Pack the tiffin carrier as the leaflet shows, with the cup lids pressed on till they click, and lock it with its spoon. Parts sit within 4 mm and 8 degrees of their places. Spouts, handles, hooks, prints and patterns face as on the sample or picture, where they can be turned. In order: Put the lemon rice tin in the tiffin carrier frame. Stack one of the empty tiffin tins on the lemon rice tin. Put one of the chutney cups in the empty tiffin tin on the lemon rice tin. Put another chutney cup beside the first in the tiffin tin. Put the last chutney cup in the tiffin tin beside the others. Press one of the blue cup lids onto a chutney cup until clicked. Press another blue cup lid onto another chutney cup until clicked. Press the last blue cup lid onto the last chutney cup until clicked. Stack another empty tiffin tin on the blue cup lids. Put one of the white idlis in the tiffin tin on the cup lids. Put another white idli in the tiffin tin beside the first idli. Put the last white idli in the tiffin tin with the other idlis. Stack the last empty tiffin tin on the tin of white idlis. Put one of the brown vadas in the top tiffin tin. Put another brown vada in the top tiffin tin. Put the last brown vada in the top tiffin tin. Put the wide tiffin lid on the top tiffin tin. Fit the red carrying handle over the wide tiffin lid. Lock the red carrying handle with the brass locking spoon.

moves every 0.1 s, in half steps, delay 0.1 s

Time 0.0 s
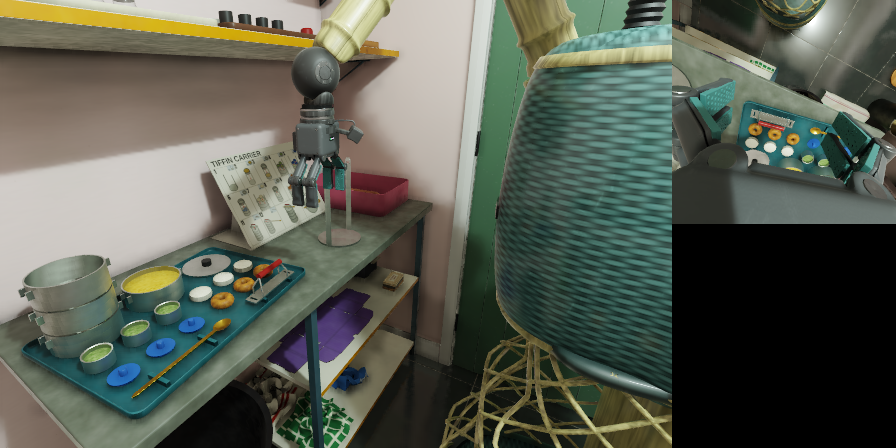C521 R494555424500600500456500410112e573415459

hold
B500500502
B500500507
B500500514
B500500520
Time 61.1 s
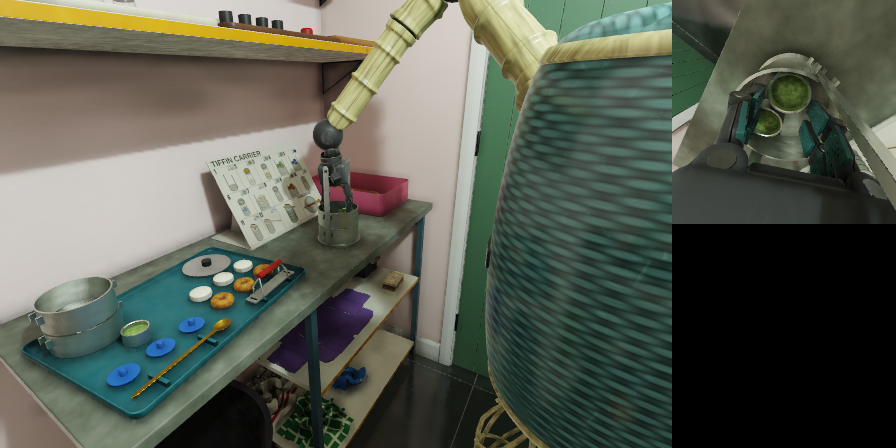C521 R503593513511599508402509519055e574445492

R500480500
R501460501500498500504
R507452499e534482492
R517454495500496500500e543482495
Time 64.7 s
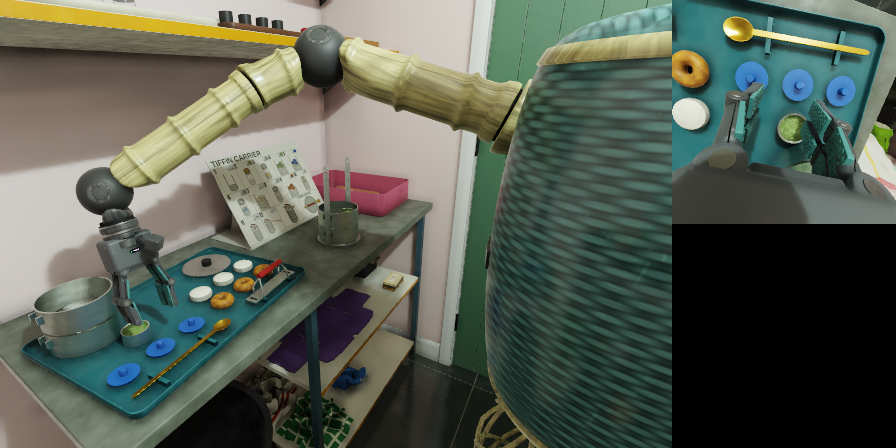C521 R407601395521597487443501418059e494492447

R478504485
hold
R500498500500500500500
R501498501
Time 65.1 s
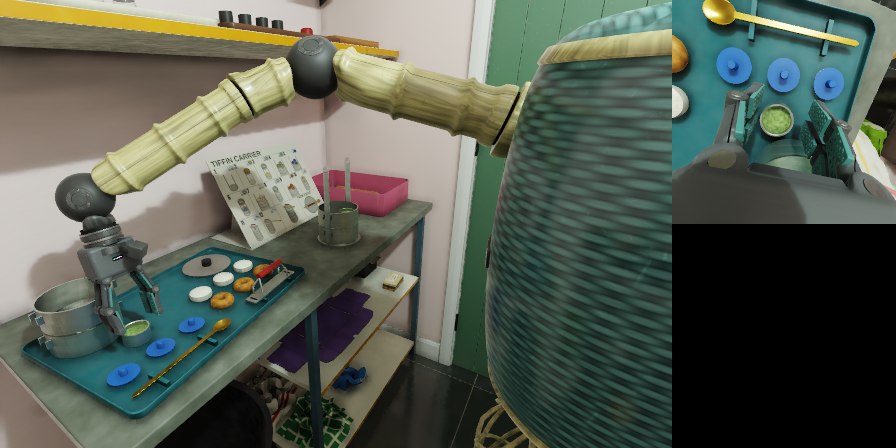C521 R404601392521597487445501417059e492495444

hold
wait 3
R500500503
hold
hold
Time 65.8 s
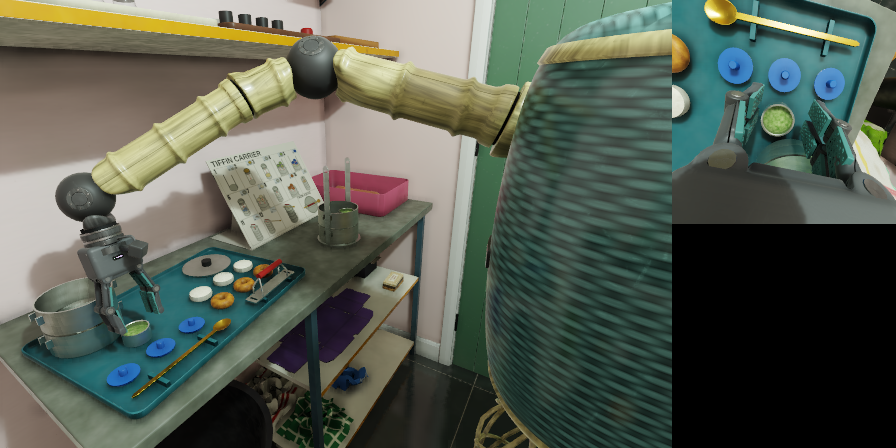C521 R404601393521597487445501417059e492495444

hold
R500512500
R500524500
R500528500
R500524500
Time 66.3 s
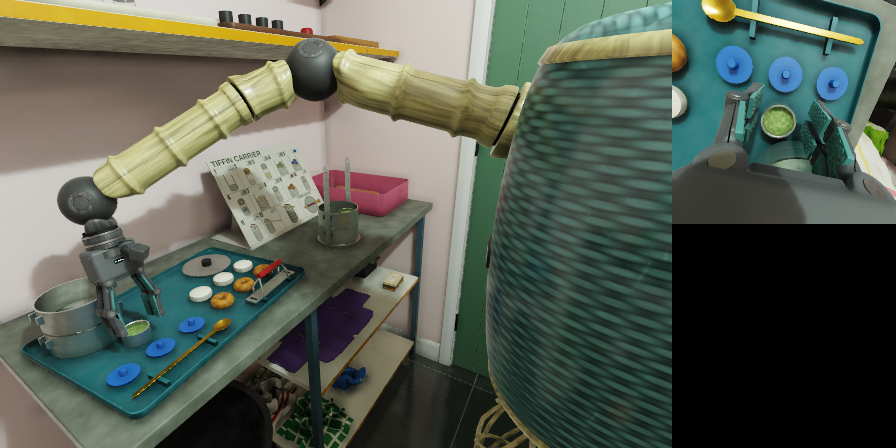C521 R404605393521597487445501417059e491497444

R501514499
hold
hold
R500500500500500500488
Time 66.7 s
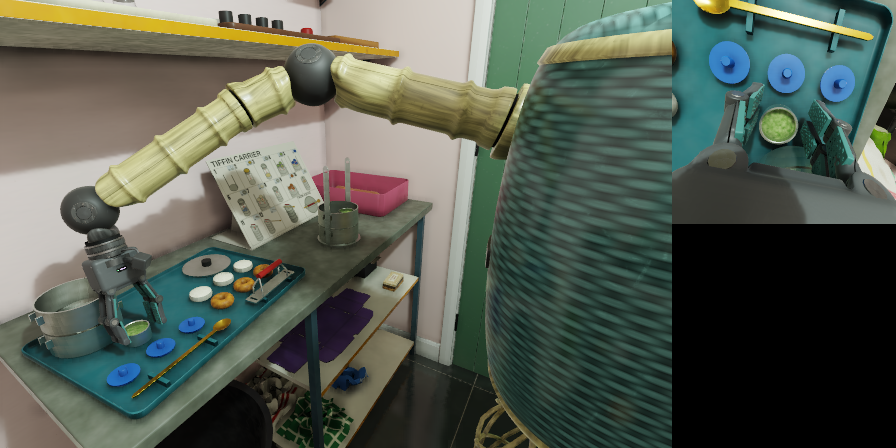C521 R404607393521597487445501417059e491498444

hold
hold
hold
hold
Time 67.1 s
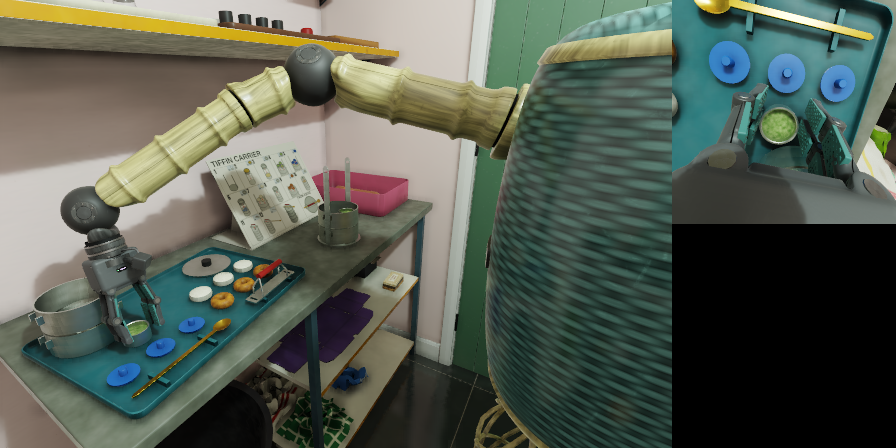C521 R404607393521597487445501417050e491498444

R500498500501500501496
hold
R500498500500500500500
R500500500
R500498500
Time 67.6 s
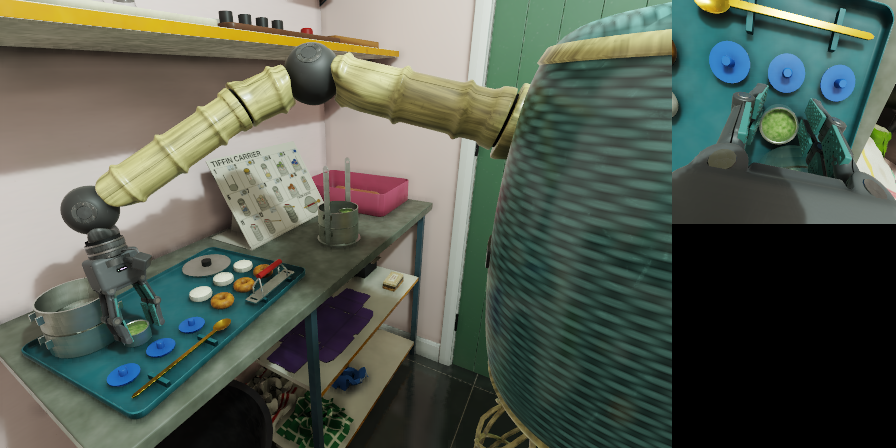C521 R404607393520597487445501417050e491498444

R501484501
R506468506
R519462529e523472533
R535464555e535466555
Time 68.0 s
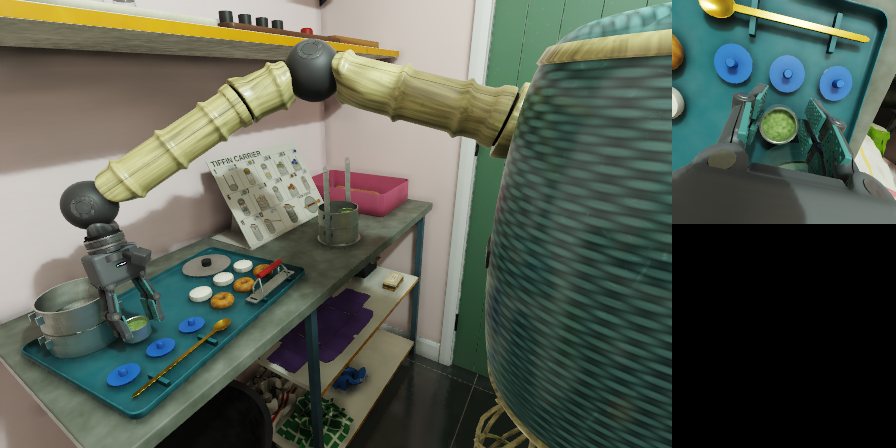C521 R405603394520597487445501417050e494494447

R548470576e545462568
R554476583499498499500e551464571
R557480586e552468569
R557482586e555470566
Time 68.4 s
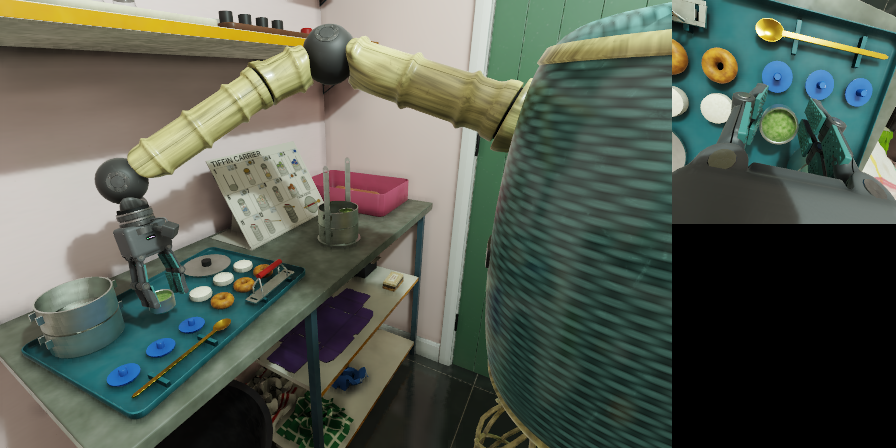C521 R416597411520597487445500416050e504485463

R556482588e556472565
R556482588e558474561
R556482588501498499500e561476558
R557482586e562480557
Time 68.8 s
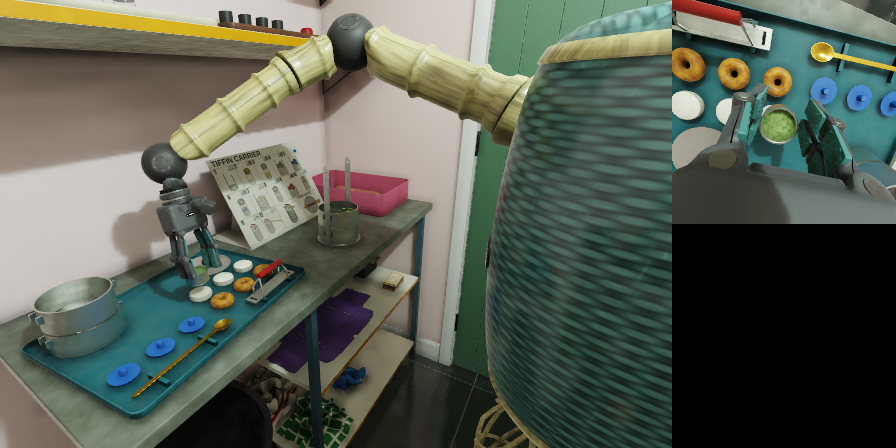C521 R428593431520597487446500416050e517479477

R556480588e564480555
R556480588e564482553
R554480586e565486551
R556482585500498500500
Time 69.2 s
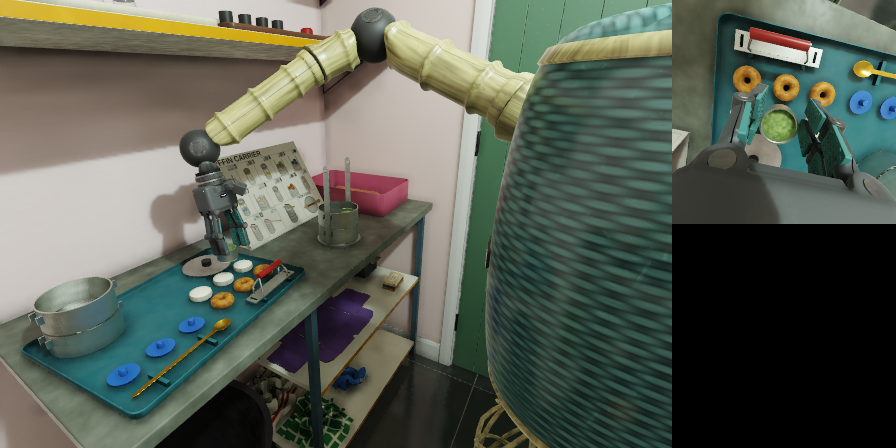C521 R440589451520597487446500416050e532476489

R556482588
R554480586e564492541
R556480585e567496541
R557482586e567496538
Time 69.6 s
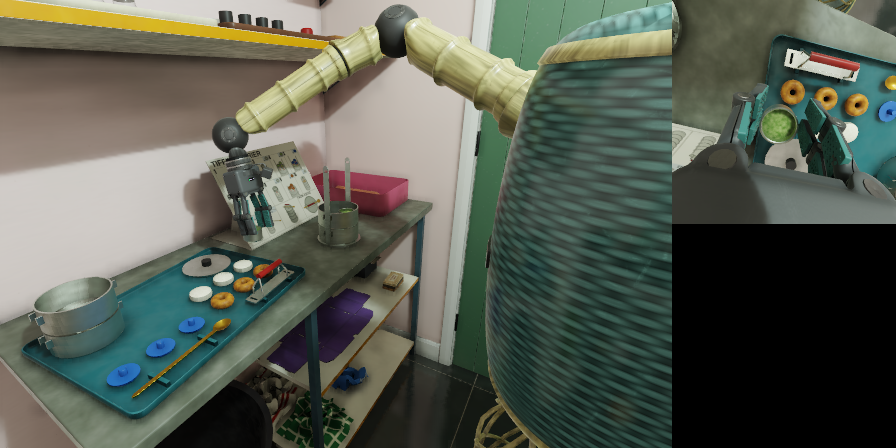C521 R452585470520597487447499415050e547473500

R556482588501498499500e567498536
R554480586e564500533
R556480585e564500530
R556480585e566502529
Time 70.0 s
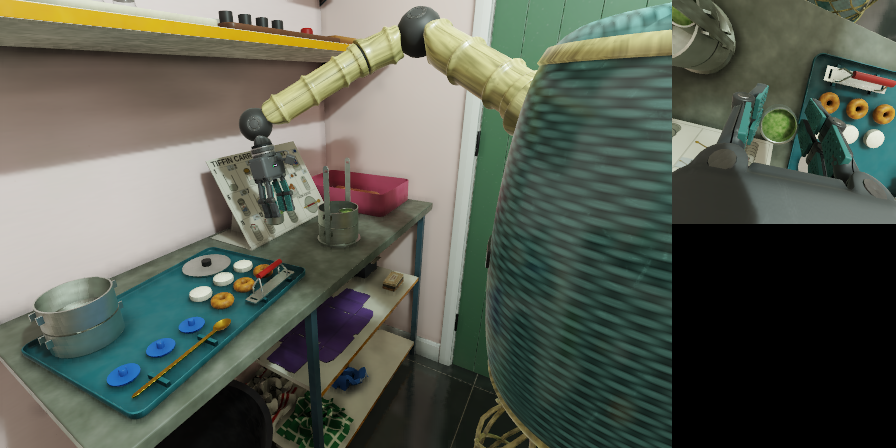C521 R464581490520597487447500415050e563473508

R556482585e563504526
R556482585501498499500e563504523
R565484577e569506523
R575488564500498500500e577506523
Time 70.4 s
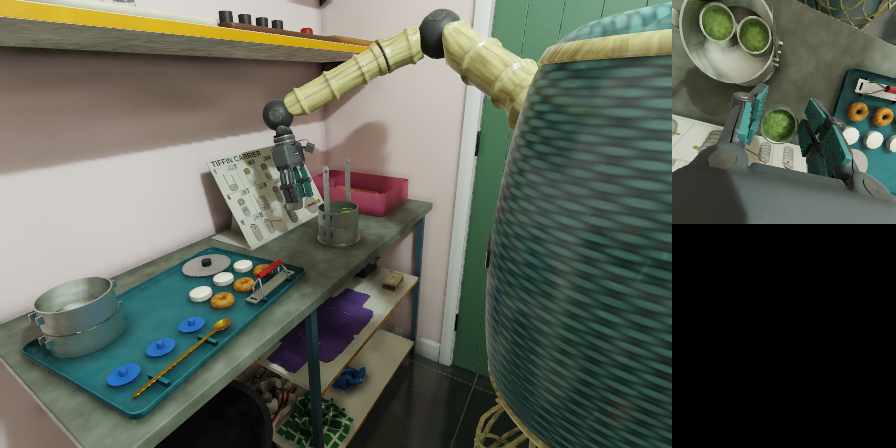C521 R477577509521597487448500415050e578475514

R588496540e586506521
R591504518501498499500e589506518
R574508499501496499500
R550508489
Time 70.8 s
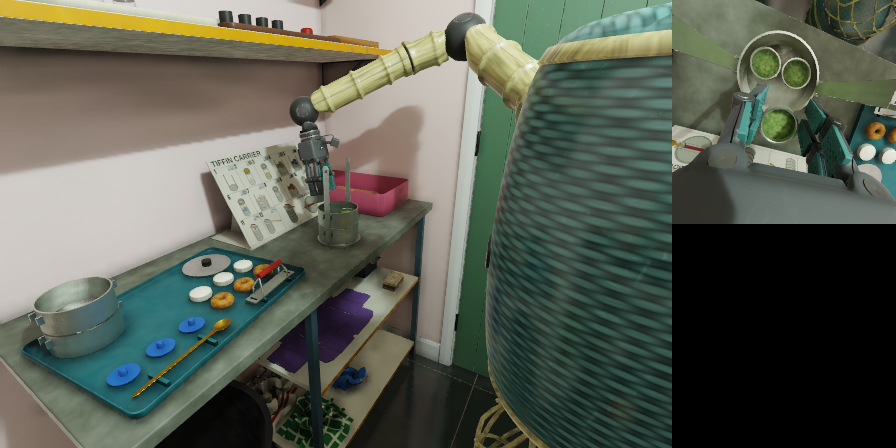C521 R496577518520597488449500414050e597476518

R523504489
hold
R501500499
hold
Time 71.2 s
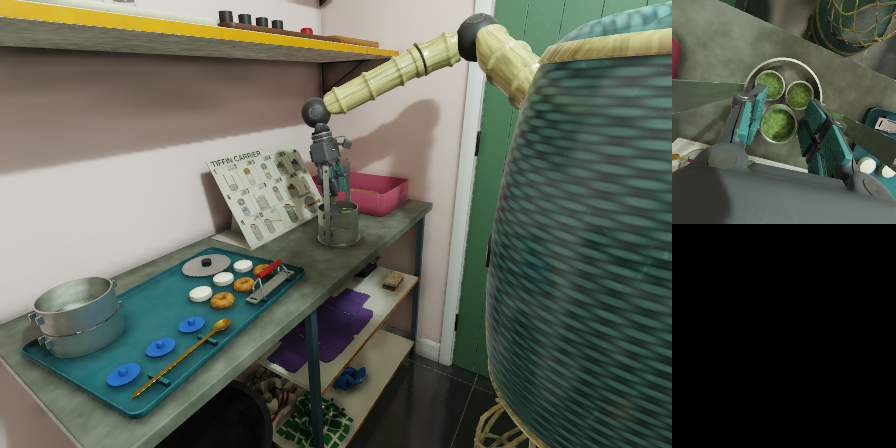C521 R500578516521597488450500413050e599476519

hold
R497498497
R496506498
R496520501
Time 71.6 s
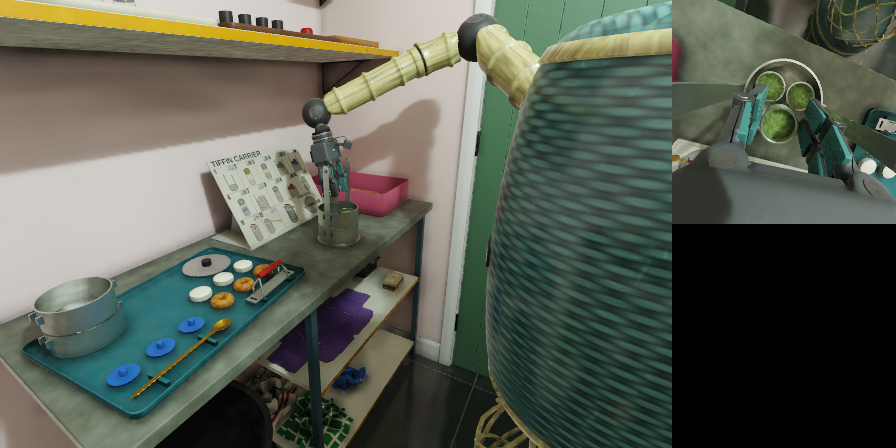C521 R500578516521597488450500413050e599476519

R496534501
R494542500e486518505
R496540498e487520507
R497534500e489514505
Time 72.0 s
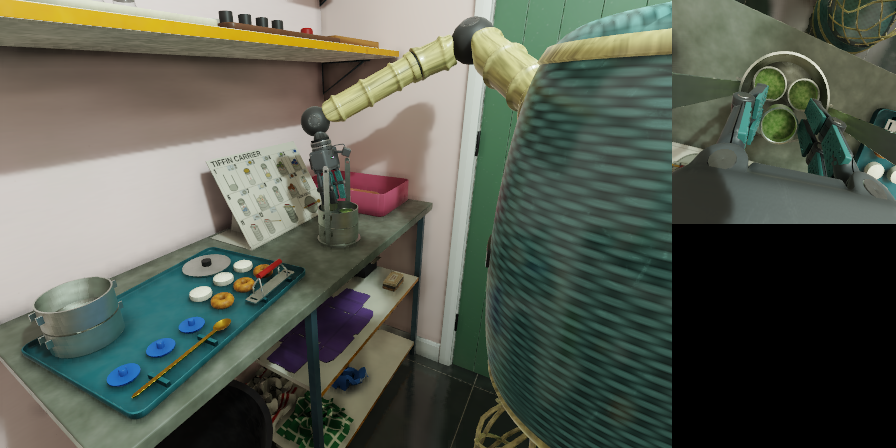C521 R499587517521597488450500413050e595480520

R500526500e490510504
R500520500e494508503
R499512499e496506501
hold
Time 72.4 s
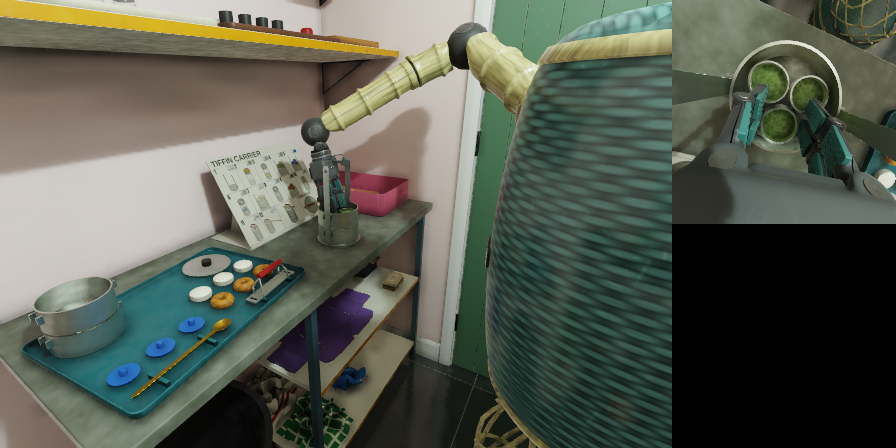C521 R499592517521597488450500413050e594481520

R500498497500500500510
R501498499500500500505
hold
hold
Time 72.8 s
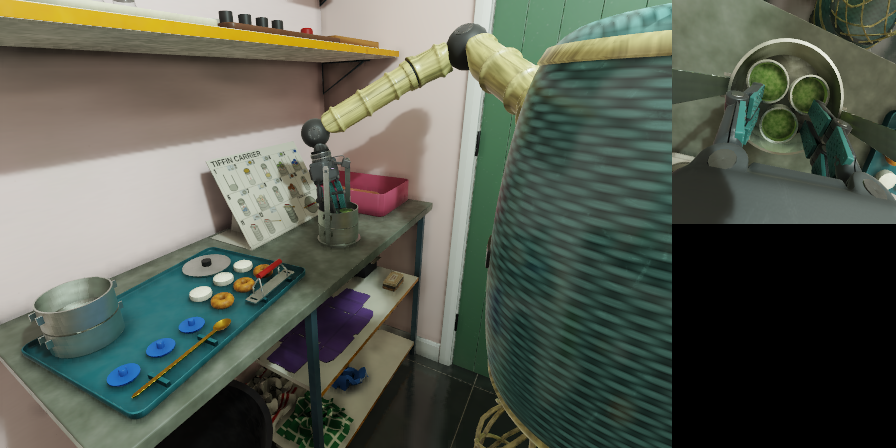C521 R499592517521597488450500413055e594482520

hold
R499498499
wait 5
R500498497
hold
hold
R500482497
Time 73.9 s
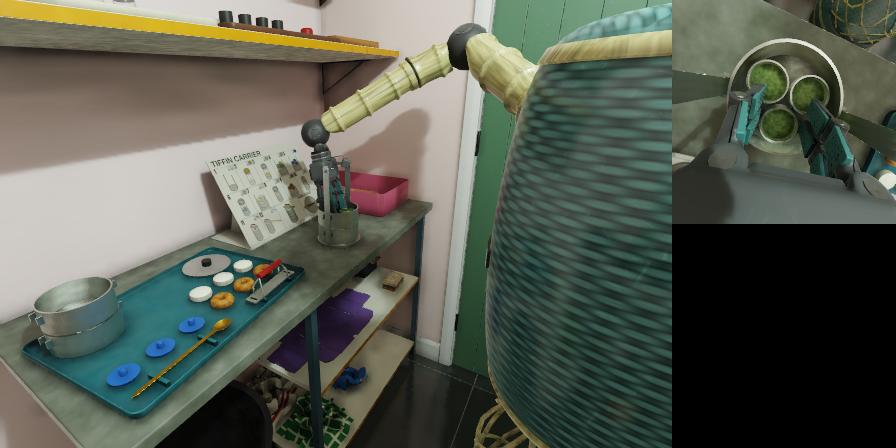C521 R499592517521597488450500413055e594481520

R502462496500500500490
R497454497
R489458500e502488496
R456474509501502501500e469494494
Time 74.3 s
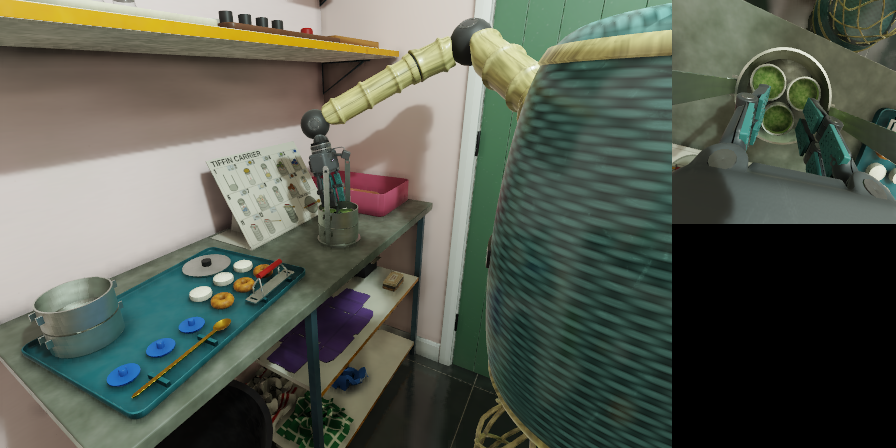C521 R498584517521597488450500413045e595478519

R425492514503502503500e434496488
R410506498503502503500e417500485
R411510477504502504500e418500484
R424512449504502504500e427496481
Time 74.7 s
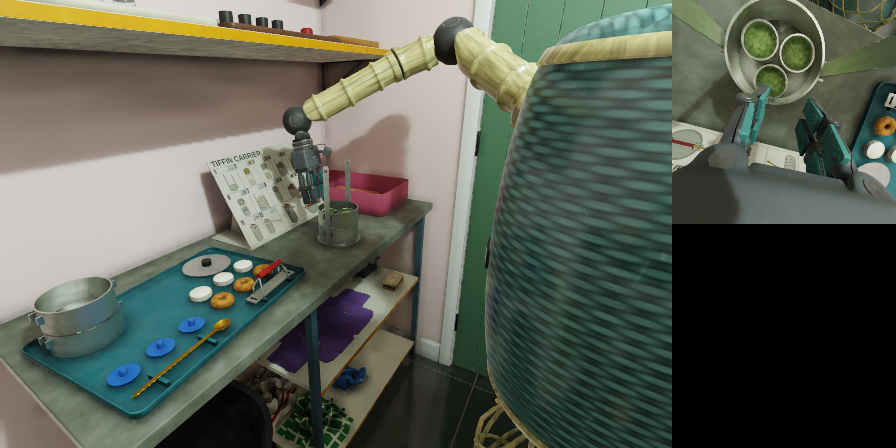C521 R478584515518598490449501414045e579478516

R431514425503502506500e433494478
R439516412503500506500e440492477
R446514408503500506500e445490475
R451514405e446488472
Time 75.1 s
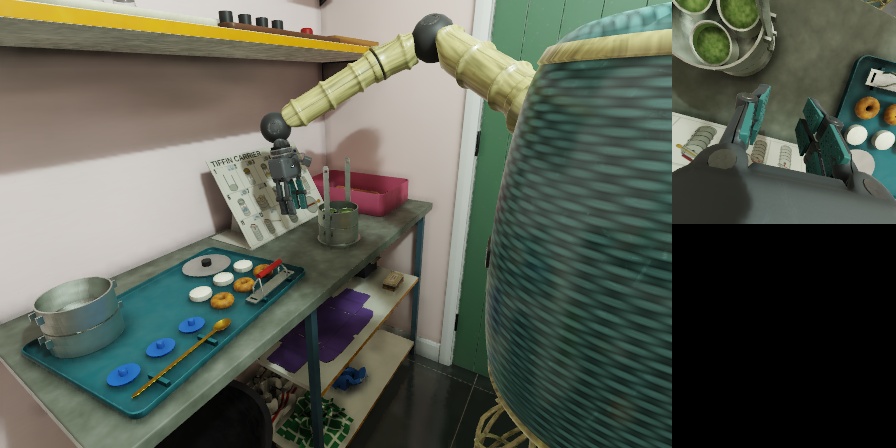C521 R467587498515598491448501415045e565476510

R454514405501502504500e444490470
R454514405503502506500e446488469
R456514404503500506500e444490467
R457512403501500504500e441492465
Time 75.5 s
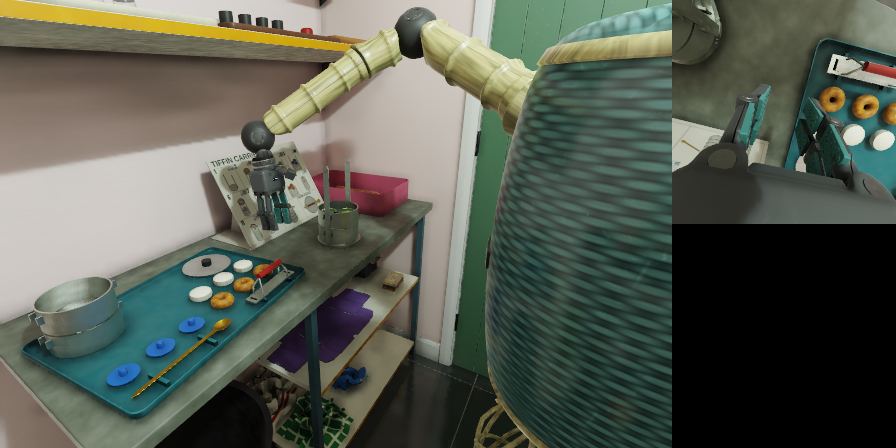C521 R457590477512599493448501415045e552473502

R459514404501502504500e442494462
R460514406503502506500e442494459
R460514406e440494455
R460514403501500504500e439496450
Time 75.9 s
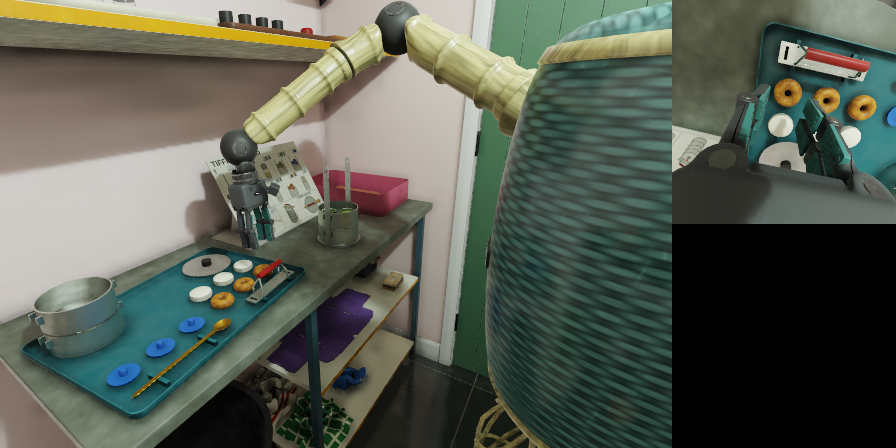C521 R448594455509599495447501415045e538472492

R460516403501500504500e440498449
R459514404501502504500e441498446
R460514406501502504500e441500443
R461514404501500504500e442502442
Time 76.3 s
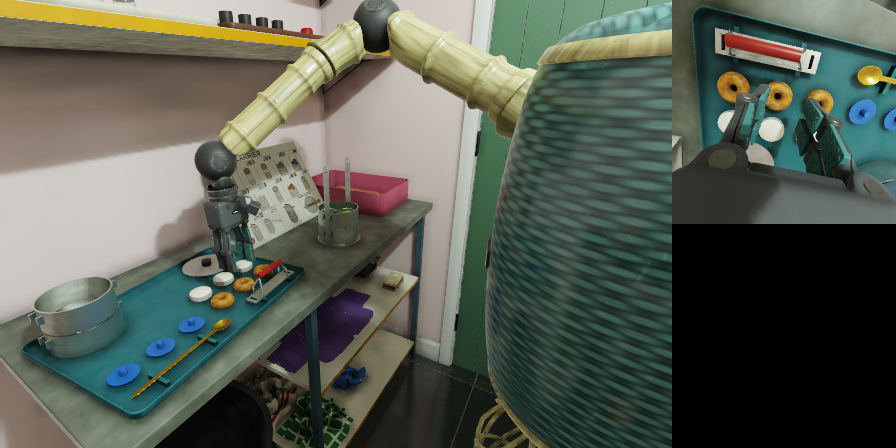C521 R438598431506600497446501416045e524471479

R460514403501500504500e444504438
R460516403501502504500e444508435
R461516404501502504500e445510434
R460514406501500504500e448510431
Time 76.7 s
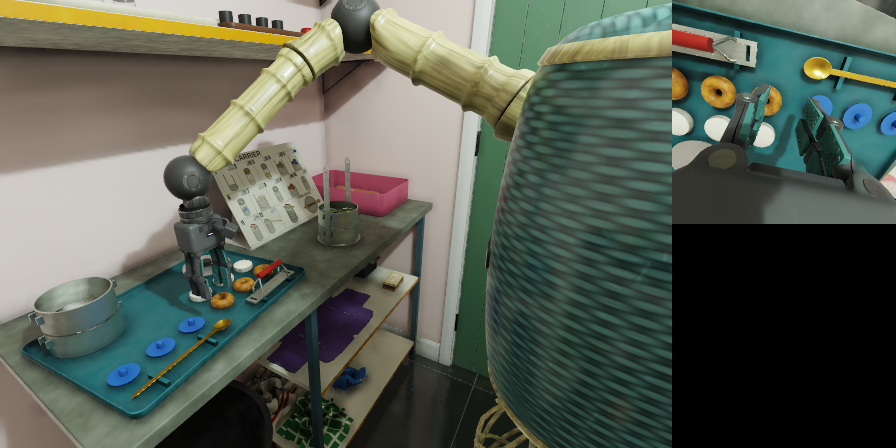C521 R431601412504600498445501416045e512473464

R460514406501500504500e449514429
R460514406e452516429
R463514409503502503500e455516430
R471510429
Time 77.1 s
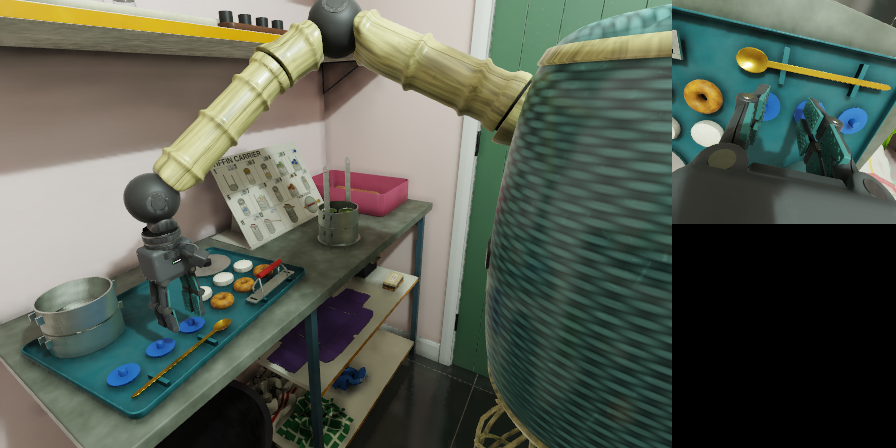C521 R422604391502600500445501417045e501477448

R481506451500500503500
R491504479
R497502494
hold
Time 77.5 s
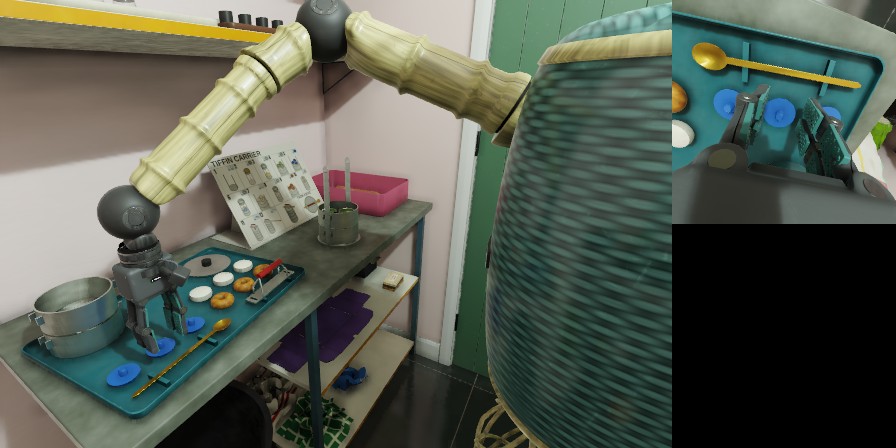C521 R420605385501600500445501417045e498478443

hold
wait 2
R500500503
hold
hold
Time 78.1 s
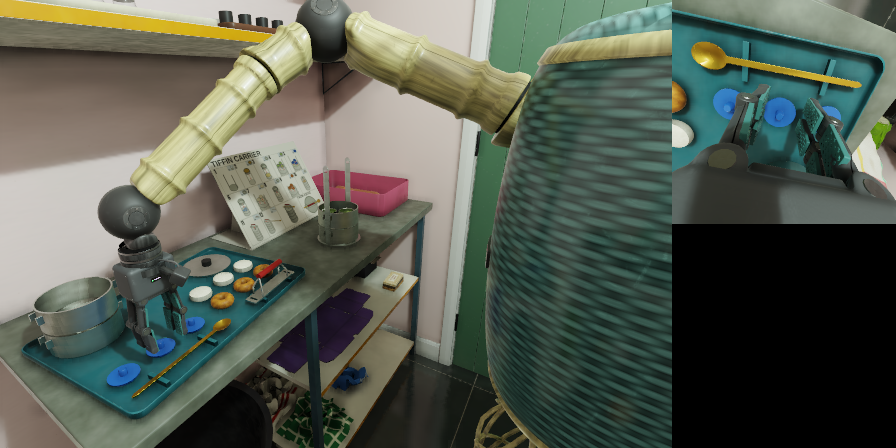C521 R420605385501600500445500417045e498478443

hold
R500512500
R500526500
R500532500
R500528500e492520500
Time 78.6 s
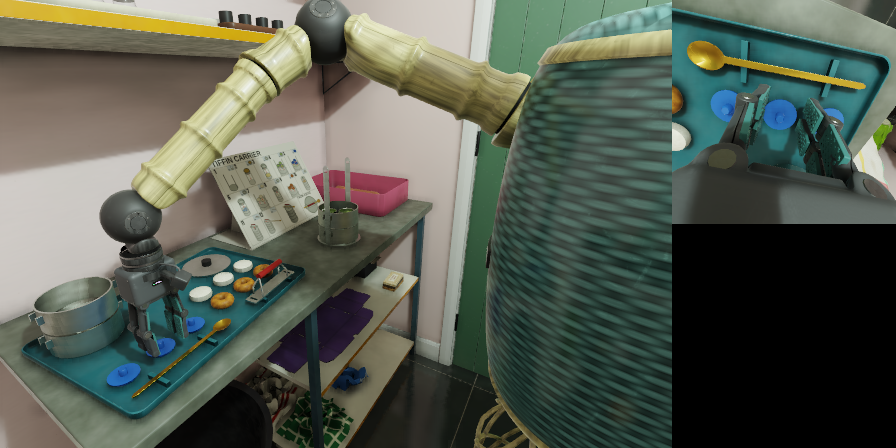C521 R420609385501600500445501417045e497480442

R500516500e494514503
R500506500e499504501
hold
R501500499500500500462
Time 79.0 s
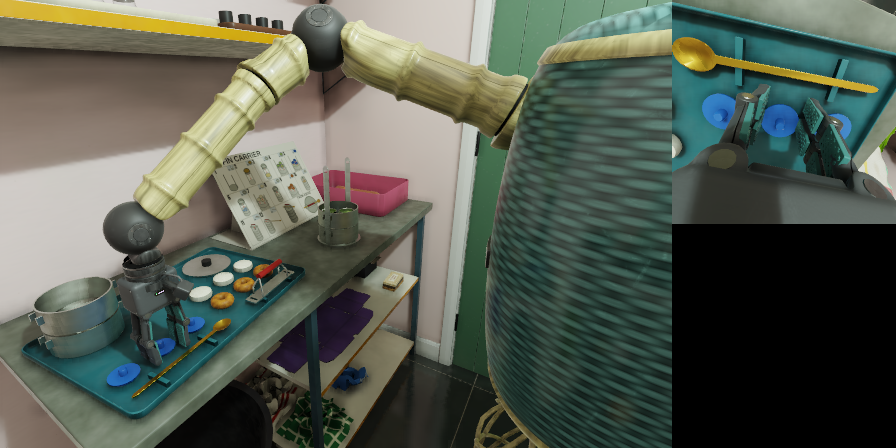C521 R420612385501600500445500417045e496482442

hold
hold
hold
hold
hold
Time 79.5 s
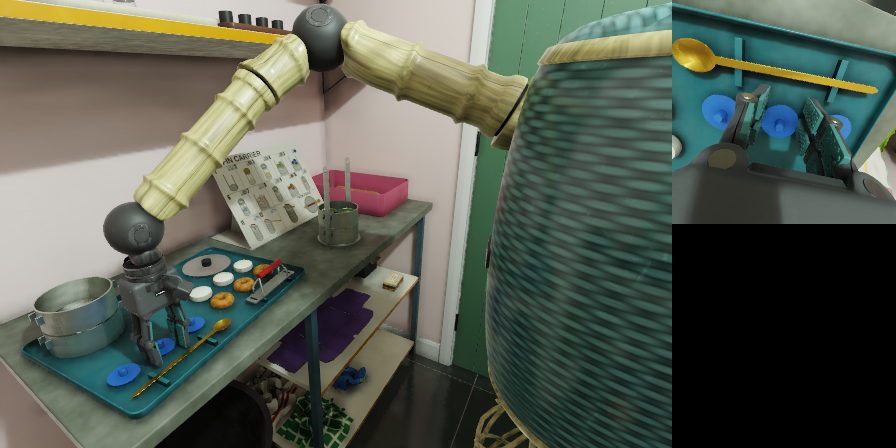C521 R420612385501600500445501417041e496482442

hold
hold
hold
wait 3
R500482500
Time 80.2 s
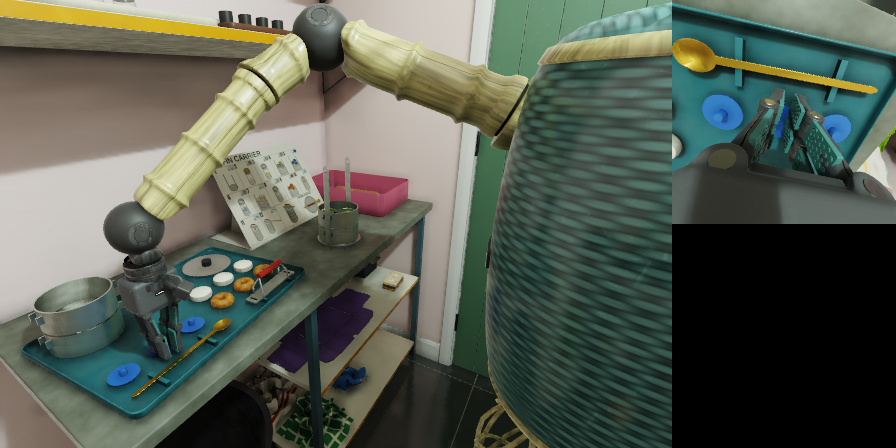C521 R420612385501600500445500417012e496482442

R503464506500502500500
R516452532500508500500e528464526
R528452559500514500500e541458546
R536458579500518500500e548458556
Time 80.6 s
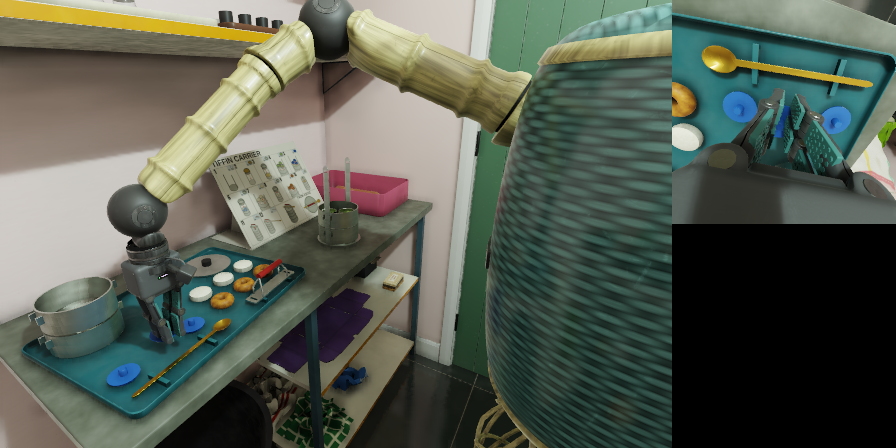C521 R423603392500600500440500420012e502474448

R542468590501520499500e552460558
R543474592500520497500e554464557
R543474592499522499500e555466555
R543476594501522499500e557468554
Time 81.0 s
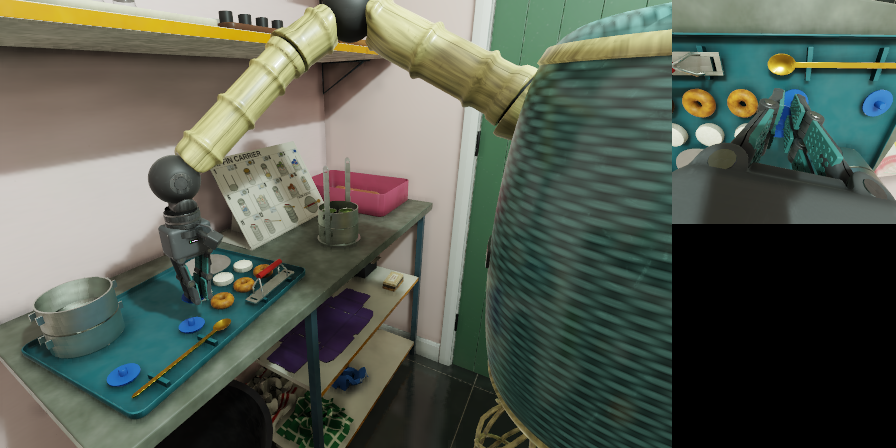C521 R432596412500600499428500431012e514466461

R544476593501522499500e558472552
R543476592501522499500e561472550
R543474592501522499500e561474547
R543474592500520500500e563476545
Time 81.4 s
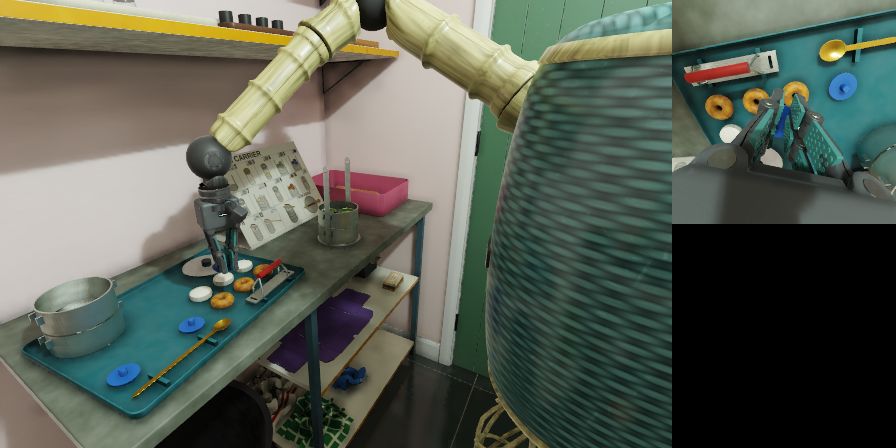C521 R441591433500600500417500444012e527460473

R543474592500520500500e564480544
R543474592501522499500e564482541
R544474593501522499500e564484538
R543474592501522499500e566486537
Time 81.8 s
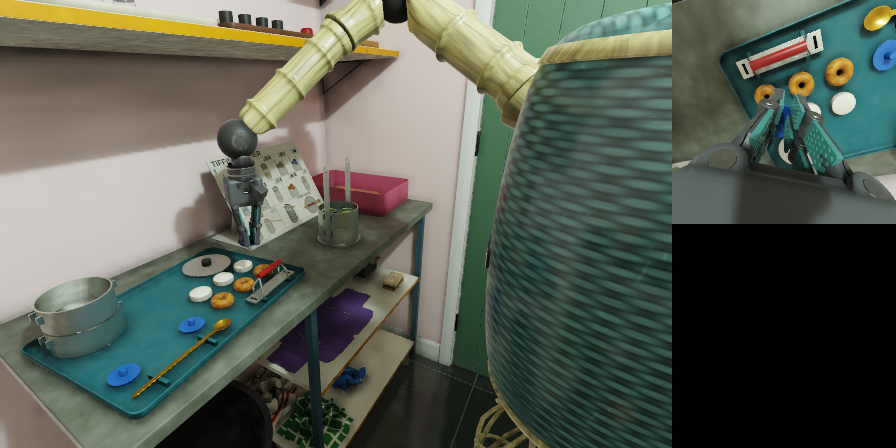C521 R451585454500600499409500458012e542456483

R543472592500522500500e564488536
R543474592500522500500e564488533
R543474592501522499500e563492531
R543474592501522499500e563494528
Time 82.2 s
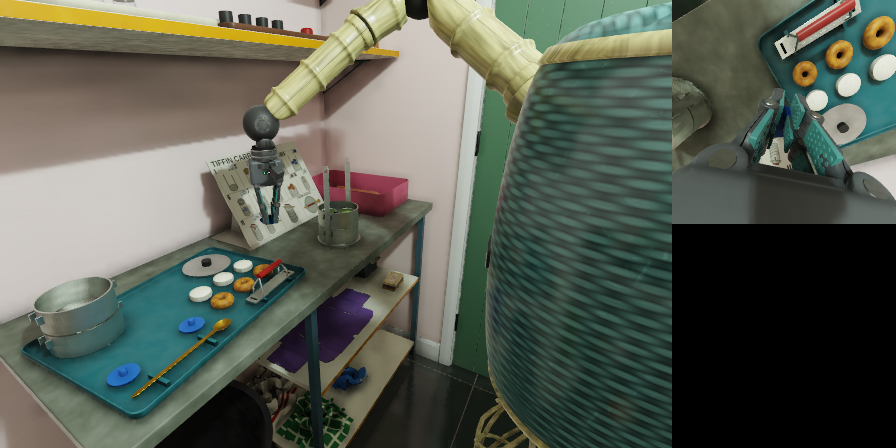C521 R461579478500600499403500477012e557453492

R544472590501522499500e563492526
R549470589501522499500e564492524
R552470586501522499500e566494520
R553470582500522500500e566494517
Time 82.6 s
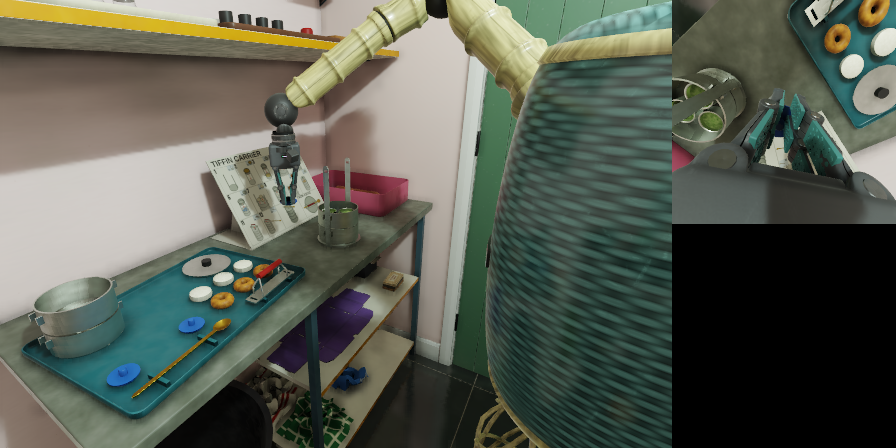C521 R470573495500600499400500491012e572452498

R557470581500524500500e568492516
R566472575501526499500e570492513
R573482566501528499500e569494509
R581508547501530499500e564494506
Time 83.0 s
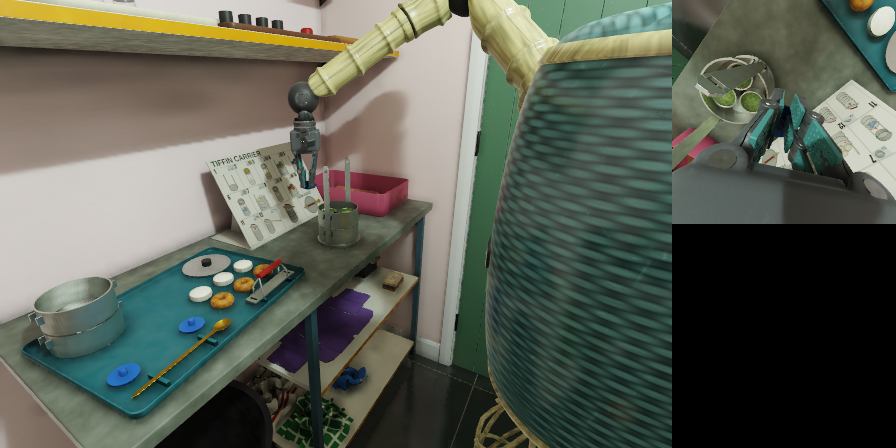C521 R485568512499600499401500511012e589451502

R586532529501534499500e554494504
R582552508500534497500e540494501
R572562495500530497500e526494498
R555554489501522499500e513496499
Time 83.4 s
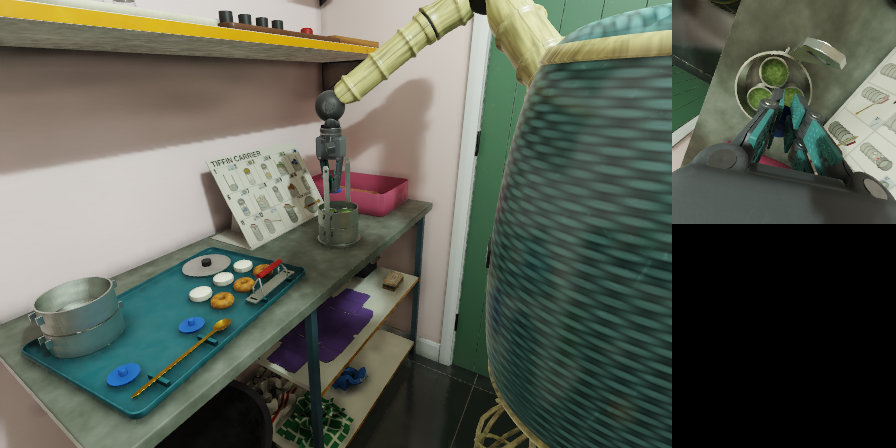C521 R502579516500600499407500536012e598450502

R536536488500516500500e506496497
R517518492e500496497
Re499500499
R499498499
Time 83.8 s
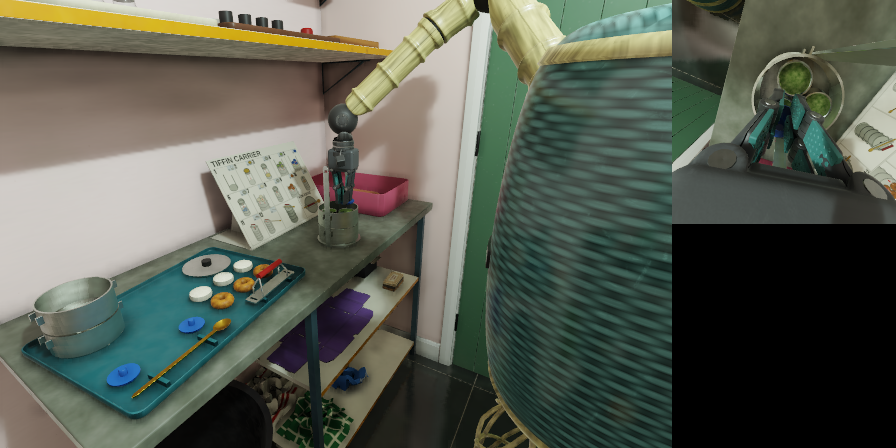C521 R507584515500600499409500542012e599450502

hold
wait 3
R499498496
hold
hold
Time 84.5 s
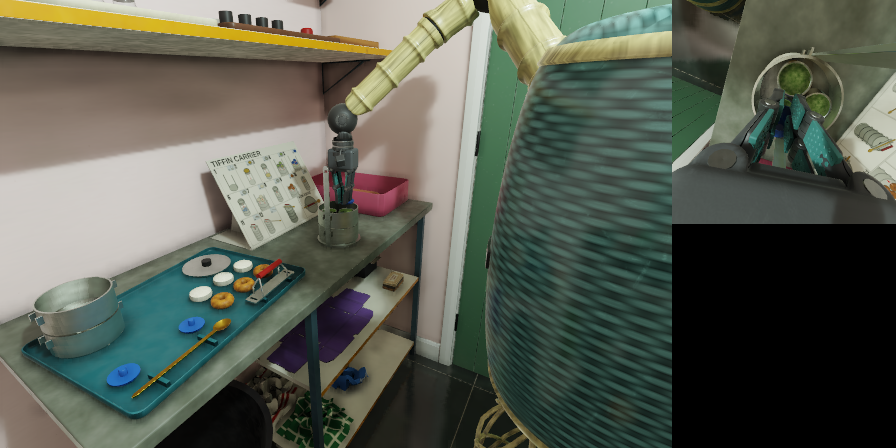C521 R507584514500600499409500542012e599449502

hold
R500514500
R501528501
R499532501e484512510
